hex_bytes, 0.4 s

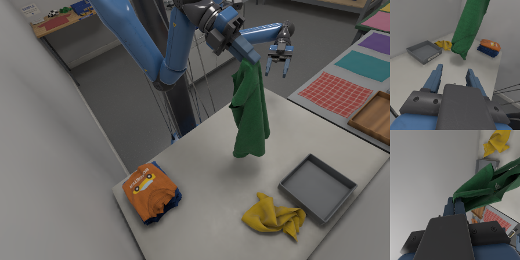R 97 279 420, 63 53 -57, -39 85 35, 6. L 260 532 682, -35 34 -87, -93 0 38, 58. Base. Camera 796, -13 78 61, 99 16 0

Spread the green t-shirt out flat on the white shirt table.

8377E682680F8F886BF2184A82389E8617D97D7612800800800
